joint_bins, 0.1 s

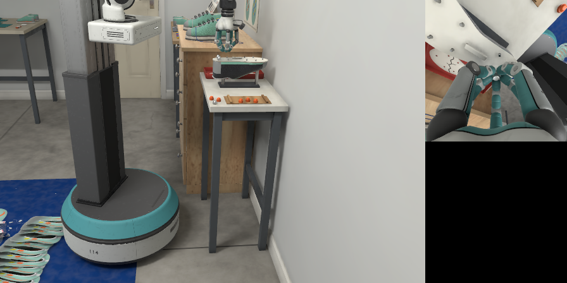R joints -31 26 114 0 39 -151, 476 259 999, 0 0 -100, -100 -3 0, 15, tips 0 -15 145, 15 -5 145, 10 12 145, -9 12 145, -14 -5 145. Torso joints 772. Camera 830 -1531 1379, -20 88 -43, 97 23 3

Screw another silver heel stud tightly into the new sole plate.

126 132 125 126 127 113 0 128 128 128 128 128 128 128 128 128 128 128 128 128 128 128 128
